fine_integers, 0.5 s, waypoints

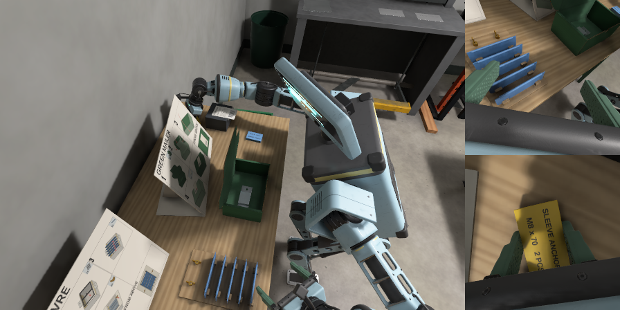R 766 -234 866, 29 20 -94, 56 -83 0, 51. L 260 483 1033, 61 -60 -53, -70 -71 0, 110. Base. Camera 350 750 1833, 12 -64 -76, -98 -21 2
76598,-23364,86635,-28565,-8819,-5136,5101,26033,48289,103324,22798,-9315,12708,11000,0,0,0

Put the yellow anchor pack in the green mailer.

73198,-23099,97487,-28838,-8126,-5098,4061,26043,48282,103312,22798,-9314,12707,11000,-9,3,-1
